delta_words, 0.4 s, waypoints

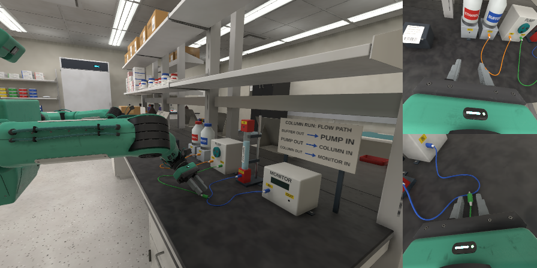R 7 360 711, 67 60 -44, -54 -1 -84, 31. L -359 200 1177, 79 53 29, 35 0 -94, 43. Base. Camera 1293, 0 18 98, 100 -2 0

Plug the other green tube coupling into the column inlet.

R right 9 down 20 near 6 tipaway 0 L right 0 B500500500
